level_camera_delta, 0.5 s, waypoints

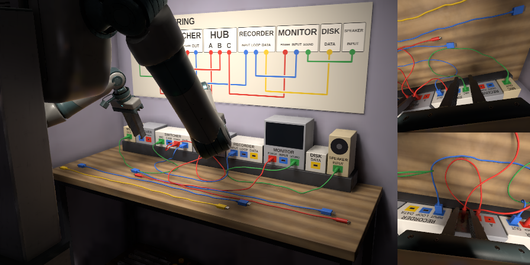R 54 433 1432, 21 93 31, -84 1 54, 29. L -254 376 1500, 25 91 32, -80 0 60, 29. Base. Camera 515, -1 24 97, 100 3 0

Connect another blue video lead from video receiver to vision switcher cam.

R513474463501511502500 L498506491498483498500 B500500500
